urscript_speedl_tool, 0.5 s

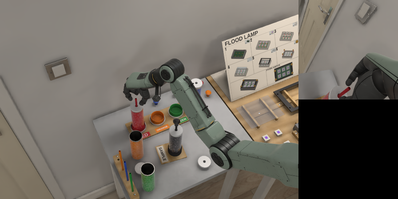R -82 1129 879, -9 100 3, -90 -9 42, 16, tips 20 31 149, 20 80 150, 8 52 87, -13 48 79. Camera 1339, -2 79 61, 100 2 0

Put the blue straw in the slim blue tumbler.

speedl(in_tool([0.012, 0.001, -0.056, 0.00, 0.00, 0.00]), a=5)
rq_move(220)
set_thumb([0.000, 0.000, 0.000])
set_index([0.000, 0.000, 0.000])
set_middle([0.000, 0.001, 0.004])
set_ring([0.000, 0.000, 0.002])
